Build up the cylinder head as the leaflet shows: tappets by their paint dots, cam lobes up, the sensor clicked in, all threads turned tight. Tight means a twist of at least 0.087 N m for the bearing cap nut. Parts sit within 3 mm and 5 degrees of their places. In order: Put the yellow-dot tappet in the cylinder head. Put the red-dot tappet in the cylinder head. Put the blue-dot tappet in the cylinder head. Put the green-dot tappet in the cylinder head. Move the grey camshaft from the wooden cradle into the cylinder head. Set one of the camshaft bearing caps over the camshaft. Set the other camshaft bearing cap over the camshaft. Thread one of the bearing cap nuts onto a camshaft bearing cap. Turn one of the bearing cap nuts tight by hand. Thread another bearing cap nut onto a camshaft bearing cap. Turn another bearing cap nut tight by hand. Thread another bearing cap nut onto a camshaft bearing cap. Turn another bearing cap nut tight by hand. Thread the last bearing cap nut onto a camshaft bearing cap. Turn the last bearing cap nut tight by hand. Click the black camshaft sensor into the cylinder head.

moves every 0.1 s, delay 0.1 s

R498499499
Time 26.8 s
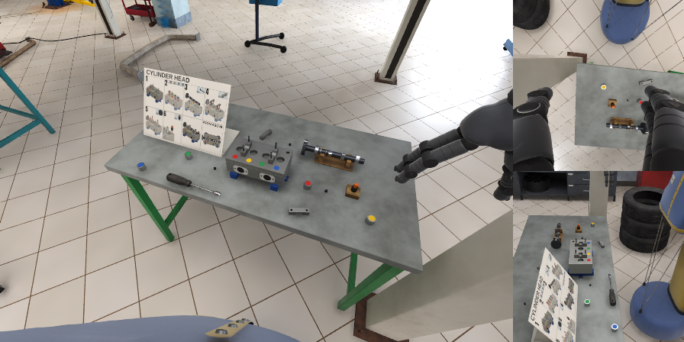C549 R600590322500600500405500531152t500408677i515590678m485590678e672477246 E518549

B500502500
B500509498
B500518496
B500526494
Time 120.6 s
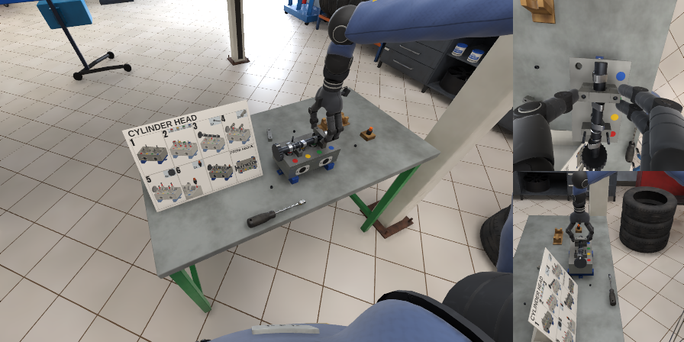C549 R561639421501600499543498410064t500457676i515543678m485543678e639520355 E488549

R500504499
R499504499
hold
hold
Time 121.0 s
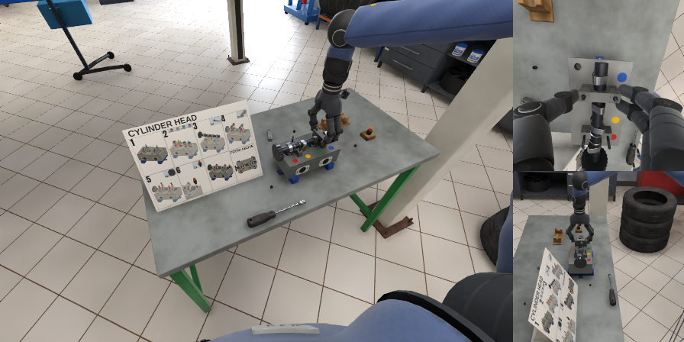C549 R561642421501600499543498410064t500457676i515543677m485543678e639522355 E488549

hold
Rt500511498i500491499m500491499
Rt500504500i500497500m500497500
Rt500499500i500501500m500501500
Rt500498500i500502500m500502500
Rt500497500i500503500m500503500
Rt500496500i500504500m500504500
Rt500493500i500508500m500508500
Ri500506500m500506500
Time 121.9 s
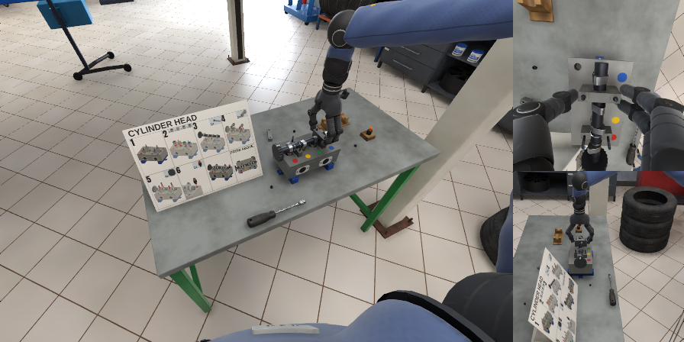C549 R561642421501600499543498410071t500453676i515546678m485546678e639522355 E488549

Ri500503500
Rm500501500
hold
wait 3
R499491498t500497500i500503500m500503500
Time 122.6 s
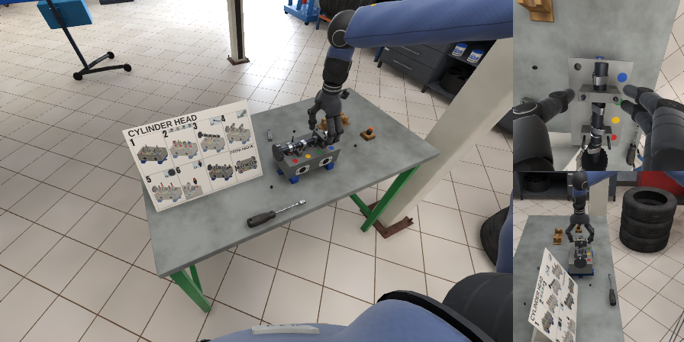C549 R561642421501600499543499410082t500447676i515552678m485552678e639522355 E488549

R497483500e497493500
R489478507500501499500t500497500e487488506
R479477516500503499500e478490513
R466485527500505500500e465494522
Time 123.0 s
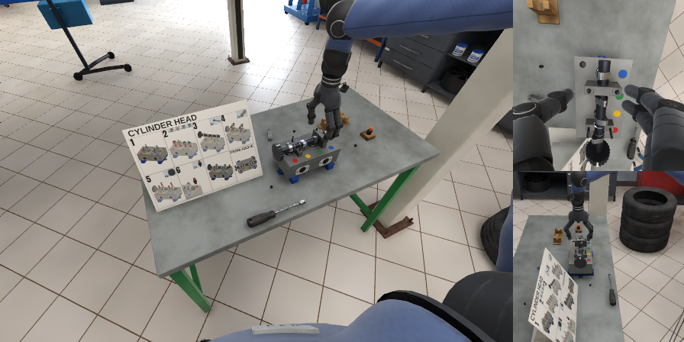C549 R558635423501600499542498409087t500445676i515554678m485554678e637518356 E488549

R458496534500507500500e456500528
R454508538500509500500e449508532
R455517537501511500500e448515531
R459527533501512500500e451522528
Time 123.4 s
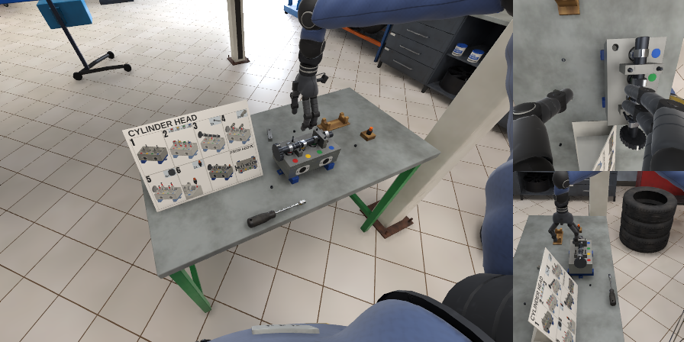C549 R541635438501600498531497405088t500444676i515554678m485554678e619517366 E488549

R461534530501512500500
R464539528501511500500
R466543527502510500500
R470541524502508500500
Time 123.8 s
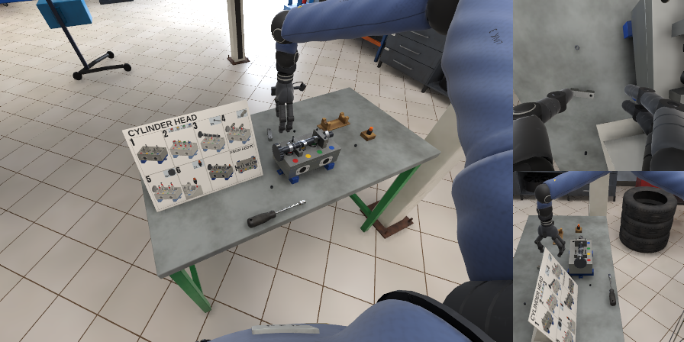C549 R525651451501600497514497401088t500444676i515554678m485554678e597527377 E488549

R476536520502506501500
R484527512
R493518505
R498508501
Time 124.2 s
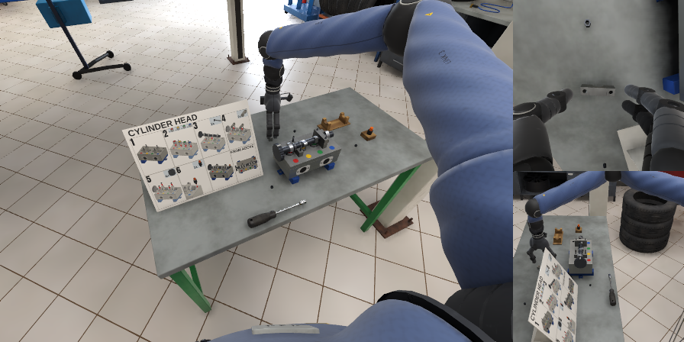C549 R516665459500600497507497400088t500444676i515554678m485554678e583540382 E488549

R500501499501500500500
hold
hold
hold
R499502498
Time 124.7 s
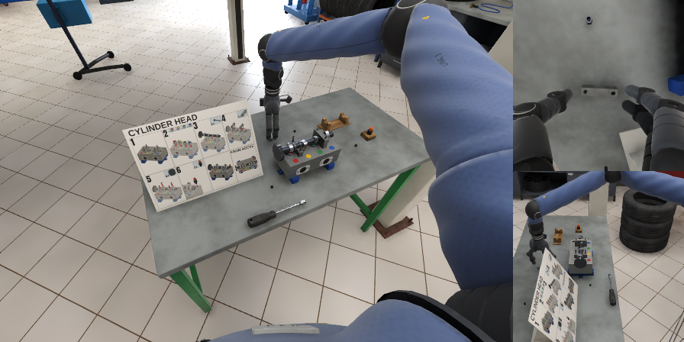C549 R515667459500600498507498400088t500444676i515554678m485554678e582541383 E488549

R499506498t500504500i500495500m500496500
R499509498t500512500i500488500m500488500
R499510498t500512500i500488500m500488500e491507502
R499508498t500512500i500488500m500488500e493505502
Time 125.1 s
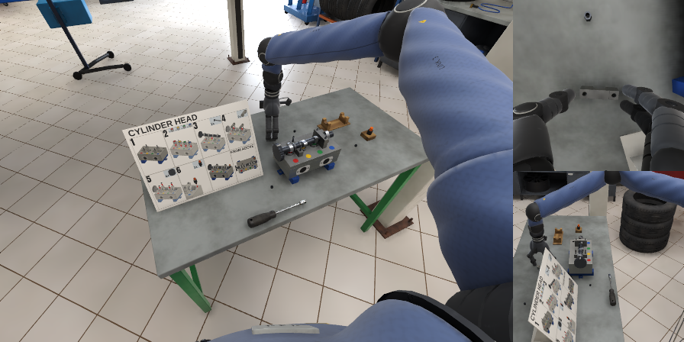C549 R515670459500600498507498400075t500451677i515548678m485548678e582543383 E488549

R499505499t500501500i500499500m500499500e496506501
R499503499t500505499i500496500m500497500e496508501
Rt500511498i500493499m500493499
Rt500514498i500490499m500490499
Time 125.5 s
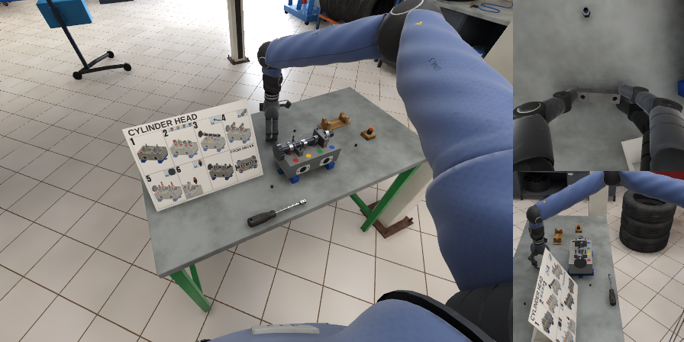C549 R515673459500600498507498400067t500455676i515544678m485544678e581544383 E488549

hold
Rt500514497i500488498m500488498
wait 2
R500491498
R501482496
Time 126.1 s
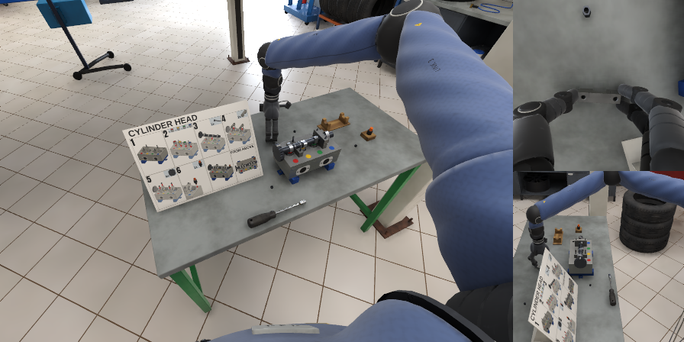C549 R515673459500600498507498400064t500457676i515543678m485543678e581544383 E488549

R503469490500498500500
R507459481500496500500
R511452473500494500500
R514449467499492500500
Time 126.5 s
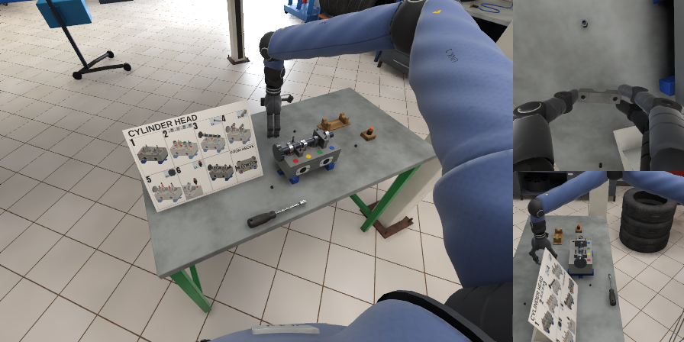C549 R517662455500600499510499401064t500457676i515543678m485543678e588537381 E488549

R515449463499490500500e531467485
R514452462499488500500
R516456457498488499500
R519463453498489499500
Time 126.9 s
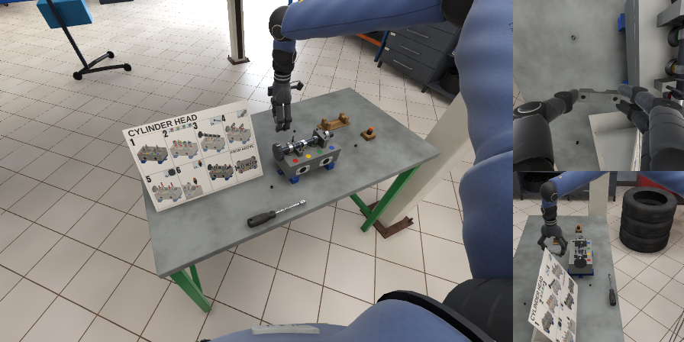C549 R523641441500600500524500403064t500457676i515543678m485543678e603522374 E488549

R522475449498490500500e538486479
R522486448498491500500e537492479
R519495453498493500500e531499483
R514501463498495500500e523503488
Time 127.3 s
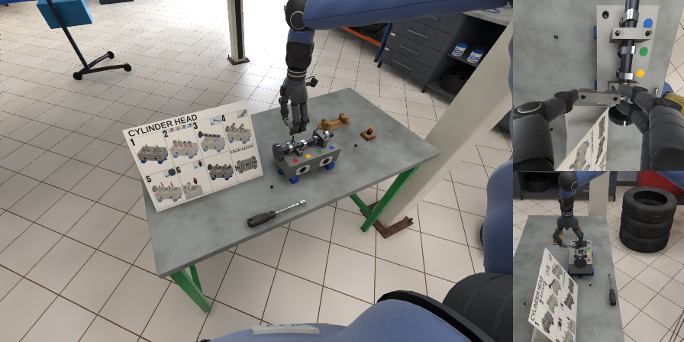C549 R533630420501600500539499408064t500457676i515543678m485543678e620514365 E488549

R508505476
R504507487499499499500
R501505494
hold
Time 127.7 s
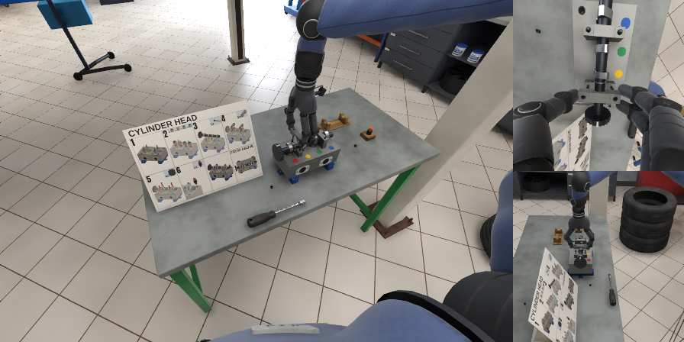C549 R537633409501600499543498410064t500457676i515543678m485543678e627516361 E488549

hold
hold
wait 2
R499499499
R499501499501501499500
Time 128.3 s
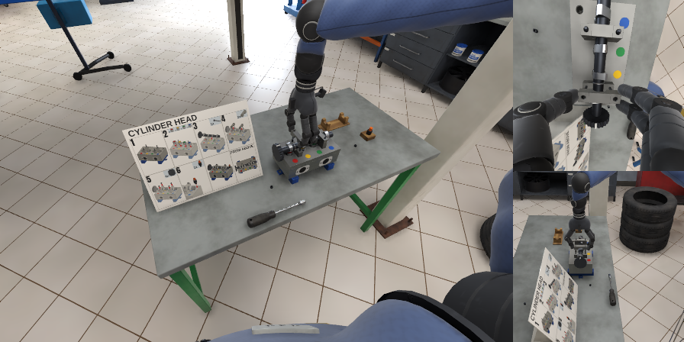C549 R537633409501600498543498410064t500457676i515543678m485543678e627516361 E488549

R499502499
R499502499501500500500
R500502499
R500503498
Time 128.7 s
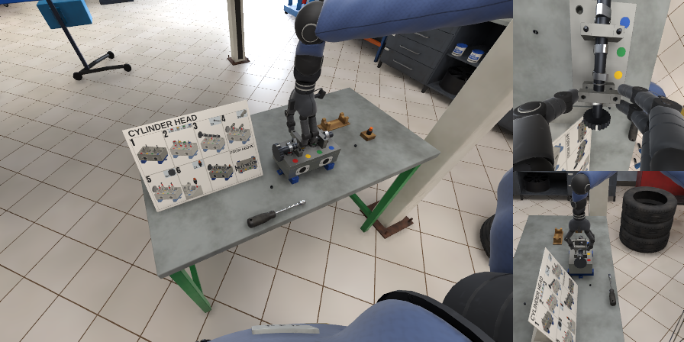C549 R537634409502600499542499409064t500457676i515543678m485543678e627516362 E488549

R499504498
R499504499
R499504499
R499504499
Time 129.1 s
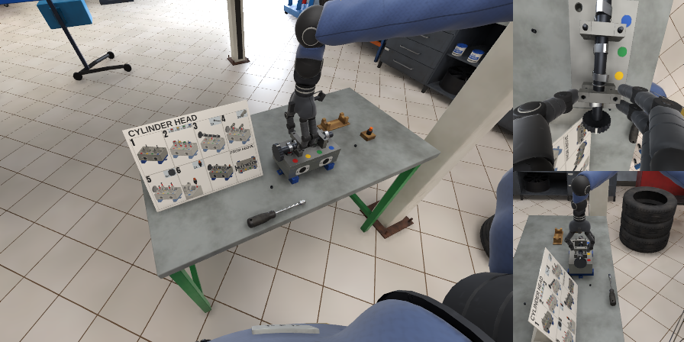C549 R537637409502600499543499410064t500457676i515543678m485543678e627518362 E488549

R499504499
R500504498
R500504498
R499504499
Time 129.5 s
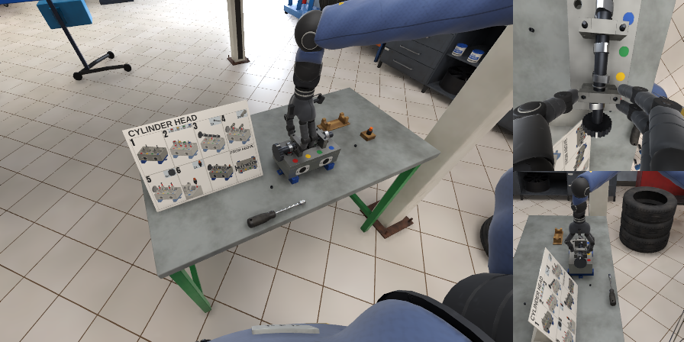C549 R537639409502600499543499410064t500457676i515543678m485543678e627519362 E488549

R499504499
R499504499
R500503498
hold
